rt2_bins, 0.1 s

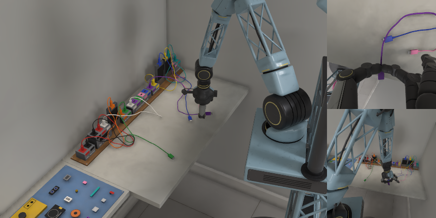R 433 -326 884, 0 -11 -99, 11 -99 11, 0, tips 0 -11 158, 30 110 168, 0 8 160, -30 108 169. Base. Camera 122 1434 2290, 22 -76 -61, -96 -27 -2

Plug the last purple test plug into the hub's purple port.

0 128 128 128 128 128 128 255 128 128 128 128 128 128 128 128 128 128 128 128 128 128 128
